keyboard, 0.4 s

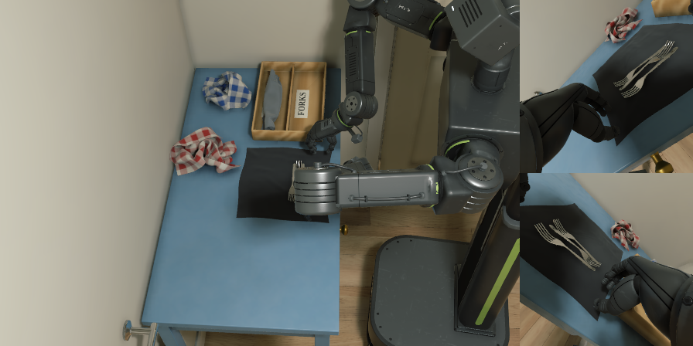R 71 1338 1089, -3 100 0, -100 -3 8, 26, tips 13 20 105, 18 59 105, 3 59 105, -11 60 102, -24 61 92. L 50 1341 888, -3 100 0, 100 3 -9, 27, tips 13 -19 105, 17 -59 105, 3 -59 105, -11 -60 102, -23 -61 92. Base. Camera 2154, -6 79 60, 100 8 0

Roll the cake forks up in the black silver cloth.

R> f17 L> f15
